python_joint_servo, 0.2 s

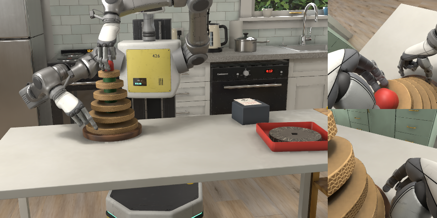R joints 47 53 -26 107 90 -71 31, 633 -161 840, -32 47 -82, 85 53 -3, 51, tips 11 5 134, 16 97 135, 7 47 80, -11 43 71. L joints 130 35 -90 97 108 -75 83, 565 -99 1050, -23 2 -97, -97 7 24, 46, tips 14 -20 134, 26 -82 135, 7 -82 135, -11 -43 71. Torso joints 515. Base. Camera 1947 223 1240, -96 -8 -25, -8 100 -2
right.servo_j([0.815, 0.919, -0.460, 1.876, 1.577, -1.236, 0.535])
right.gripper.move(0.051)
right.move_thumb(0.011, 0.005, 0.134)
right.move_index(0.016, 0.097, 0.135)
right.move_middle(0.007, 0.047, 0.080)
right.move_ring(-0.011, 0.043, 0.071)
left.servo_j([2.265, 0.604, -1.579, 1.696, 1.882, -1.316, 1.446])
left.gripper.move(0.046)
left.move_thumb(0.014, -0.020, 0.134)
left.move_index(0.026, -0.082, 0.135)
left.move_middle(0.007, -0.082, 0.135)
left.move_ring(-0.011, -0.043, 0.071)
torso.move(0.515)
base.move(0.000, 0.000, 0.000)

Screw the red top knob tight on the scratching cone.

right.servo_j([0.803, 0.916, -0.458, 1.879, 1.570, -1.223, 0.526])
right.gripper.move(0.049)
right.move_thumb(0.011, 0.008, 0.134)
left.servo_j([2.347, 0.520, -1.665, 1.614, 1.983, -1.460, 1.889])
left.move_thumb(0.014, -0.019, 0.134)
left.move_middle(0.006, -0.082, 0.135)
left.move_ring(-0.011, -0.044, 0.071)
